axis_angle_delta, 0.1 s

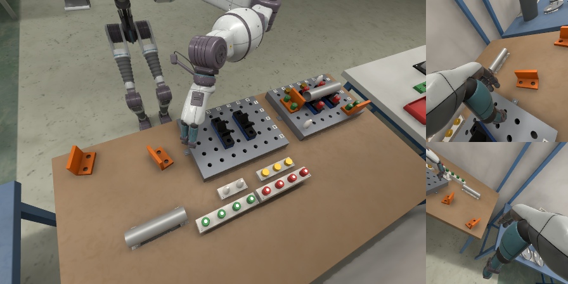R 542 -404 316, 0 0 -100, 100 0 0, 119, tips 21 -14 152, 30 130 154, 6 130 155. L 814 83 133, -1 1 -100, -86 51 2, 66, tips 22 -15 153, 34 -101 155, 9 -102 155. Base. Camera 1169 -41 674, -45 27 -85, 38 92 9

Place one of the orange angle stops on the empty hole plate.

right position: 0.0 0.0 0.0; rotation: 0.99 0.11 0.13 0.1; thumb: 0.0 0.0 0.0
left position: 0.1 -3.3 -0.4; rotation: -0.03 -0.05 -1.00 9.1; gripper: 6.7; thumb: 0.0 0.0 0.0; middle: 0.0 0.0 0.0
base: 0.0 0.0 0.0
